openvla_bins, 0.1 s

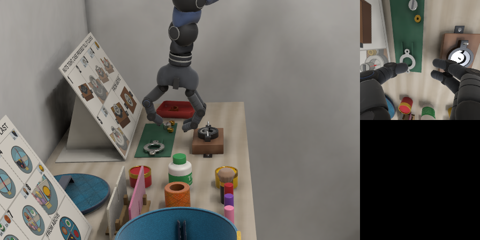R -20 13 1620, -11 91 39, 99 14 -5, 54, tips 0 -39 163, 15 38 165, -15 37 165. Base. Camera 1459, -5 -93 -36

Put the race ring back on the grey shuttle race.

117 136 129 127 129 121 91 128 128 129 128 128 128 128 128 128 128 128 128
